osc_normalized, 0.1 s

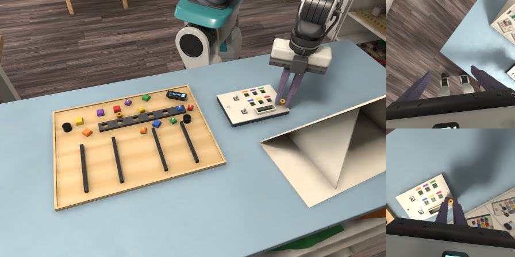R 351 -426 36, 0 0 -100, 99 15 0, 14. L 441 0 234, 0 0 -100, 0 -100 0, 128. Base. Camera 342 -1037 552, -25 60 -76, 91 41 3

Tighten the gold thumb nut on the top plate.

[0.000, 0.000, 0.000, 0.000, 0.000, 0.000, 1.00, 0.000, 0.000, 0.000, 0.000, 0.000, 0.000, -1.00, 0.000, 0.000, 0.000]
